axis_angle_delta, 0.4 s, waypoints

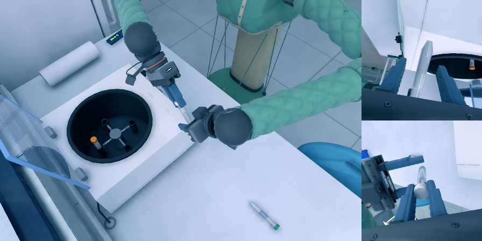R 860 366 330, -1 69 -72, 0 -72 -69, 19. L 861 411 283, 1 -71 -71, 100 1 0, 50. Camera 1140 716 956, -33 -41 -85, -74 67 -4

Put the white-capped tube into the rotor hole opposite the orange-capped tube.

right position: 2.4 -4.4 0.2; rotation: -1.00 -0.01 0.00 10.3; gripper: 0.0
left position: 0.8 3.4 3.0; rotation: 0.69 -0.46 -0.57 6.0
